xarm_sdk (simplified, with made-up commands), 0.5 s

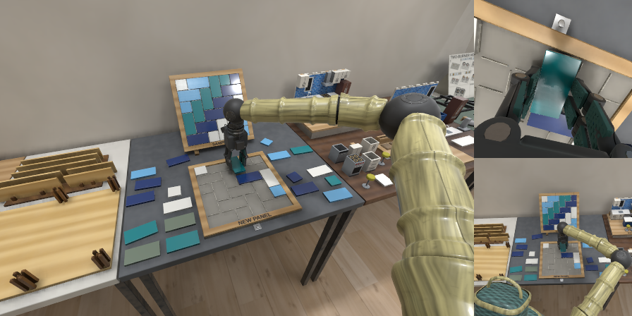R 804 -157 51, 0 0 -100, 17 -99 0, 47. Base. Camera 135 -19 623, 76 -16 -63, -21 -98 0
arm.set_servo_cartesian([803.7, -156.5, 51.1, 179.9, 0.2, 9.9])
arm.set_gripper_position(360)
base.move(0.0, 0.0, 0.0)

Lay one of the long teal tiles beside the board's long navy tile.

arm.set_servo_cartesian([806.1, -163.2, 50.0, 179.8, -0.2, 6.6])
arm.set_gripper_position(286)
